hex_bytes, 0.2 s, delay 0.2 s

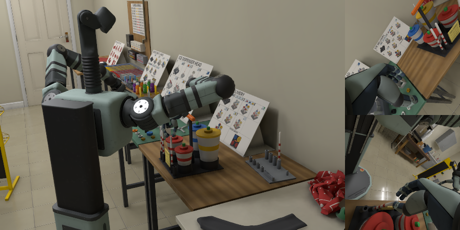R -40 616 1612, -1 100 -1, -95 0 30, 13, tips 13 26 104, 21 51 105, 6 52 105, -8 35 52. L -239 585 1921, 0 100 3, -97 1 -25, 54, tips 13 -6 104, 18 -72 106, 3 -73 105, -10 -73 102. Base. Camera 813, -2 31 95, 100 5 0

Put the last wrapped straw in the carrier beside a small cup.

7275FC7D77F27FB9CBBED8008008007F38097FF80080080080080980E8047FC7FF80080080054A800800800800800800800800800800800800800800800
